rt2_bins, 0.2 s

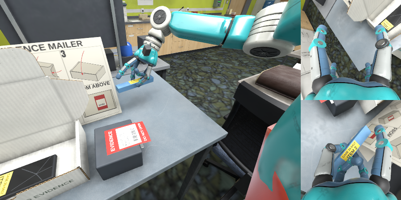R 474 -286 136, 4 56 -83, 100 -7 -1, 19, tips 0 -20 124, 72 0 123, 0 12 123, 18 0 79. L 461 303 245, 64 -20 -74, -30 -95 0, 126, tips 0 73 123, 73 0 123, 0 -73 123, -73 0 123. Base. Head -42 38. Camera 140 -58 363, 58 -53 -62, -67 -74 0

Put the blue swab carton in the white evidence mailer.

0 134 128 128 128 128 128 247 128 128 128 128 128 128 128 128 128 128 128 128 128 127 128 128 128 128 0 128 128 128 128 128 128 128 128 128 128 128 128 122 129 125 128 128
